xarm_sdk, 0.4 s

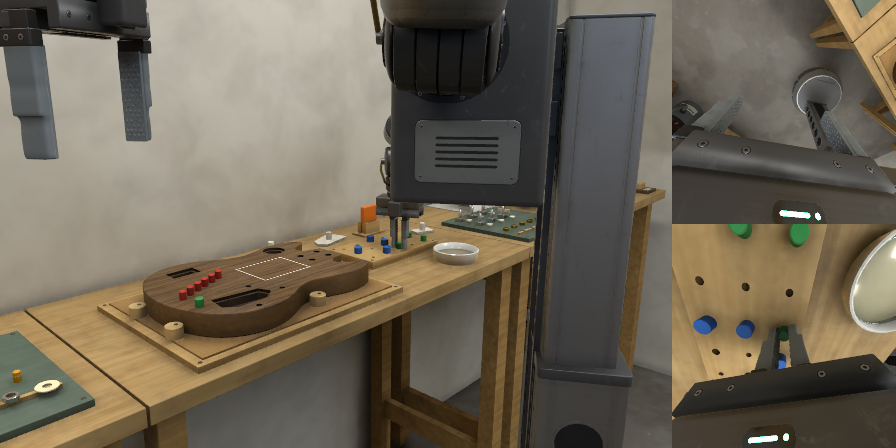R 215 -570 35, -1 0 -100, -98 20 0, 14. L 322 460 403, 0 0 -100, 0 -100 0, 110. Base. Camera 33 863 443, 23 -94 -24, -97 -23 -1
right.set_servo_cartesian([215.2, -569.6, 35.5, 179.7, -0.3, -101.5])
right.set_gripper_position(111)
left.set_servo_cartesian([321.6, 460.3, 403.2, 180.0, 0.0, 0.0])
left.set_gripper_position(850)
base.move(0.0, 0.0, 0.0)

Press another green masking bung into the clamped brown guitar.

right.set_servo_cartesian([216.5, -564.1, 77.8, 180.3, 0.1, -101.9])
right.set_gripper_position(56)
